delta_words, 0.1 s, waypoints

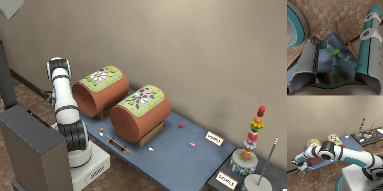R -451 1295 1549, 0 100 0, 69 0 72, 14, tips 0 -15 132, 105 -34 136, 9 12 132, -9 13 133, -105 -34 136. Base. Camera 1298, 3 61 79, 100 -4 0

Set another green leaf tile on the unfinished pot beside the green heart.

R up 5 close 14t500505497i495502504m497497497r503496497l504501503 B500501500
